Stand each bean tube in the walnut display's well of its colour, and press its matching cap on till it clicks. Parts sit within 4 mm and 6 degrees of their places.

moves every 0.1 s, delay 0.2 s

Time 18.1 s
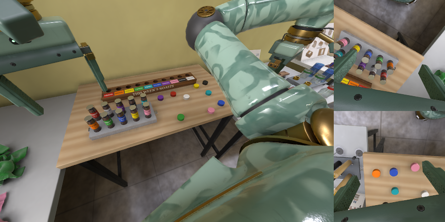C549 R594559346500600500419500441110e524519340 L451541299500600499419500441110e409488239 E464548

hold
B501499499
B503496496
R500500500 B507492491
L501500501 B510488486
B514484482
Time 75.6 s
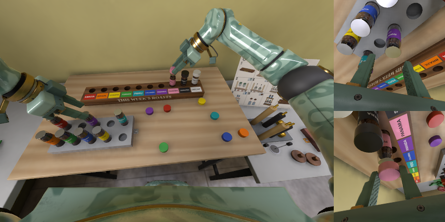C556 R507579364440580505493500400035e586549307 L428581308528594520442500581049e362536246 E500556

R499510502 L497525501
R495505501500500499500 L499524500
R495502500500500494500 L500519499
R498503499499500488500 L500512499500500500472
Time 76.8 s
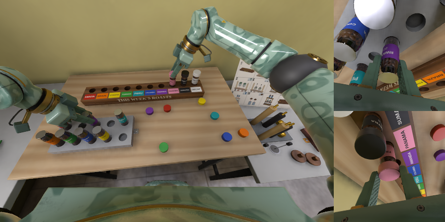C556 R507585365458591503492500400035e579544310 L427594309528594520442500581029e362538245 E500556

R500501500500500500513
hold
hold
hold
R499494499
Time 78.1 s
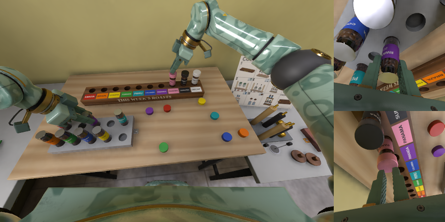C556 R506581365458591503492500400012e578541310 L427594309528594519442500581029e362538245 E500556

R500510499
R500510499
R500515500
R500516500
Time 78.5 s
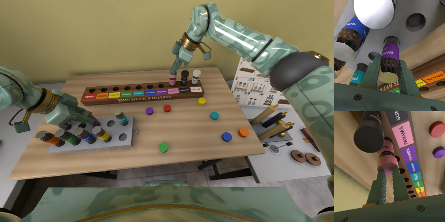C556 R506583365458591504492500400012e578543310 L427594309528594520442500581029e362538245 E500556

R500516500
hold
hold
R500506500 L501489503
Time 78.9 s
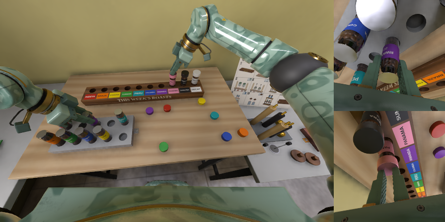C556 R506583365457590504492501400012e578543311 L427594309528594520442500581029e362538246 E500556

R500497499499500499540 L502479506
R499491494499500499540 L508477516
R498486486500501498538 L515479526
R497488475500502497500 L526486535e514508550
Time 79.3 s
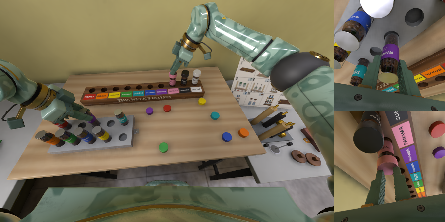C556 R505581363458591503492500400047e578542310 L428588311528594519442501581029e363538248 E500556

R496492467499503496500 L535493540
R494498461499503495500 L541495540
R493504459499503494500 L543496538
R492513458499503495500 L544497536
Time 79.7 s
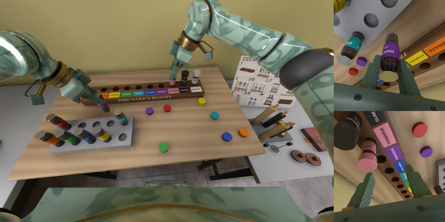C556 R504578351464593504488500401054e583540309 L442584327528594519442501582029e371542271 E500556

R491520459498503495500 L546497535
R491524459498504495500 L547499535
R489524459499504495500e493507501 L547499534
R487524460499503495500 L547500533
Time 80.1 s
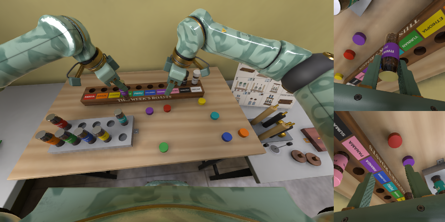C556 R500586333471596505483500402054e584544308 L461583342528594519442501582029e387543292 E500556

R485523461499503495500 L547500532
R482523463498503495500 L548500532
R480522467498503495500 L546500530
R482517476499502496500 L538502524
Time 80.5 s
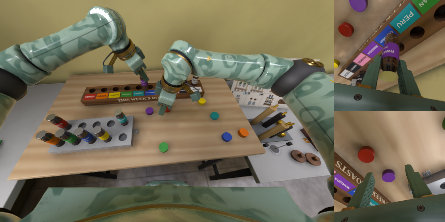C556 R493596317479598505477500403054e577548310 L482583356528594519442501582029e408543305 E500556

R485512486 L527503517
R491506494500501499500 L514502509
hold
hold
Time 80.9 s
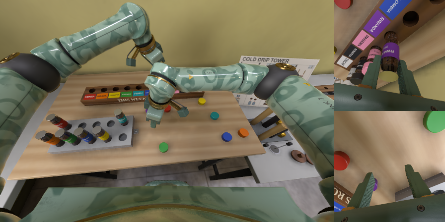C556 R487602310483598504475500403054e569550310 L494584364528594519442500581029e421543310 E500556

hold
L502506500501500499500
L503512500502500498500
L502514499
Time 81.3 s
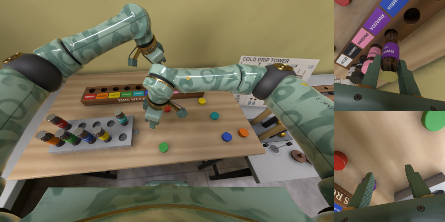C556 R487602310483599504475500403054e569550311 L494585364528594520442500581029e421544310 E500556

L500513499
L500514499
L500512500
L500509500
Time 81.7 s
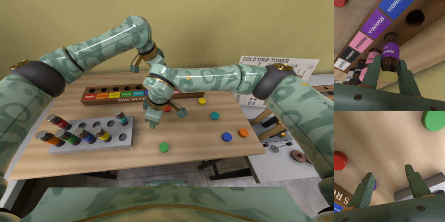C556 R487602310483599504475500403054e569550310 L495591364530593521442500581029e421548309 E500556

L500508499
hold
hold
hold
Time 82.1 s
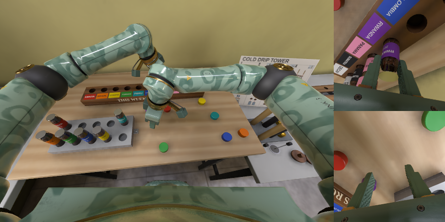C556 R487602310483599504475500403054e569550310 L495594364530593521442500581029e421550309 E500556

L500500500500500500520
hold
hold
hold
L500494499
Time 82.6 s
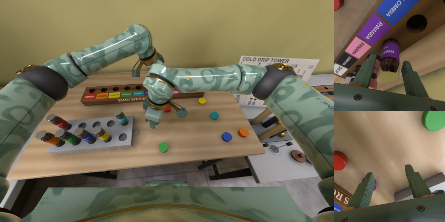C556 R487602310483599504475500403054e569550310 L495594364530593521442500581049e421550309 E500556

L500484499
L498474497
L494468493500502500500
L485472486500504499500
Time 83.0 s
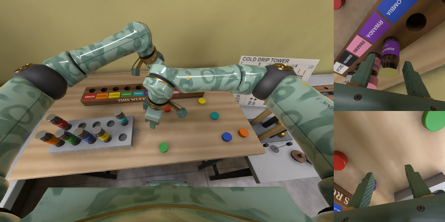C556 R487602310483599504475500403054e569550310 L495590364530593521442500581049e420547309 E500556

L476483477500507499500
L468493470500509499500
L463498465500510500500
R500499500 L461500462499511500500
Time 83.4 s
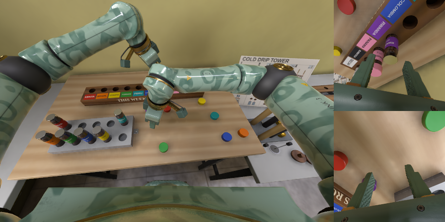C556 R487602310483599504475500403054e569550310 L487580357532593520448500585049e408544305 E500556

L461501461499512499500
R499500501 L461502461499512499500
R499500501 L461501461500511499500
R499500502 L462501460500511499500
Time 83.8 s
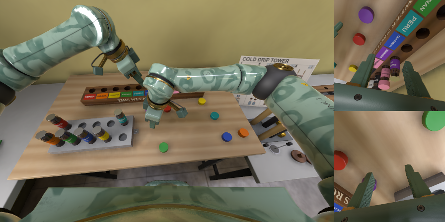C556 R487602311483598504475500403054e569550311 L471580342536592515462500593049e389545293 E500556

R499499503 L463500459499512499500
R497499505 L463500459499512500500
R496499508 L463501459499511500500
R495500512 L464501458500511499500
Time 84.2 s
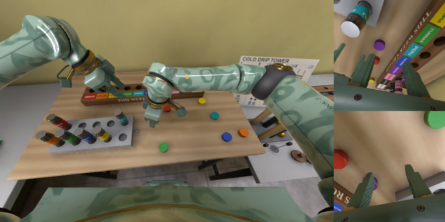C556 R487602312483599504475500403054e568550311 L454580325539592509478500597049e374545276 E500556

R493500516 L466501456500512499500
R490499521 L468501455499512499500
R489499525 L471501454499511499500
R489499525 L477502459500510499500
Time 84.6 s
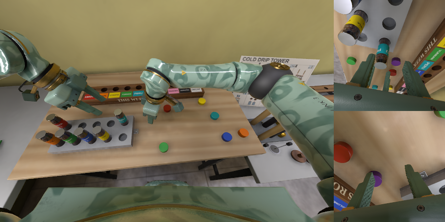C556 R484602318483599504475500403054e565550311 L440580308541591503494499600049e364540254 E500556

R491499521 L486502467500508500500
R494500514 L493502478499505500500
hold
R500500501
